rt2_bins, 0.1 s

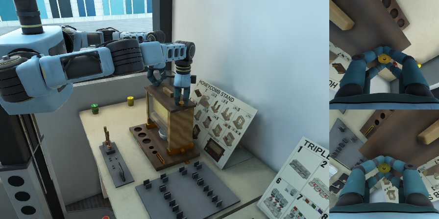R 561 21 281, 0 0 -100, 38 93 0, 0, tips 20 -5 129, 19 6 130, -19 4 130, -19 -5 129. L 485 259 281, 0 0 -100, -90 43 0, 0, tips 20 3 129, 19 -7 131, -19 -1 128, -19 8 130. Base. Camera 360 -822 717, 13 87 -48, 99 -15 0

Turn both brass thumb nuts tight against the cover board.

0 127 128 128 128 127 153 205 128 127 128 128 129 128 128 130 128 128 126 128 128 128 128 128 128 152 205 128 130 128 128 127 128 128 125 128 128 129 128 128 128 128
